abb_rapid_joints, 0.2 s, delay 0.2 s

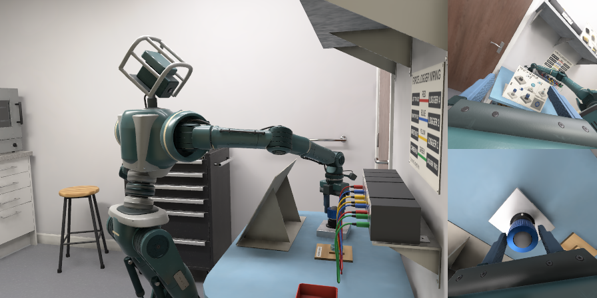R joints 87 47 -111 52 -77 70 7, 560 -452 85, 1 0 -100, -8 -100 0, 64. L joints 10 41 27 121 -66 74 -14, 406 259 392, 46 -89 -7, -81 -45 36, 110. Torso joints 431. Base. Camera -671 -1395 528, 59 80 -12, 80 -60 -3
T_ROB_R: MoveAbsJ [87.3,47.3,-111.5,51.9,-76.7,70.3,7.4], vmax, fine, tool0;
T_ROB_R: g_MoveTo 63.8;
T_ROB_L: MoveAbsJ [10.0,41.2,27.3,120.6,-66.5,74.0,-13.7], vmax, fine, tool0;
T_ROB_L: g_MoveTo 110.0;
Set_torso [430.8];
Set_base [0.0,0.0,0.0];

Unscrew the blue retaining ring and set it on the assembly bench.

T_ROB_R: MoveAbsJ [88.3,46.8,-114.5,51.7,-74.7,69.2,57.3], vmax, fine, tool0;
T_ROB_L: MoveAbsJ [9.7,40.9,27.3,120.6,-66.5,74.1,-14.0], vmax, fine, tool0;
Set_torso [433.1];
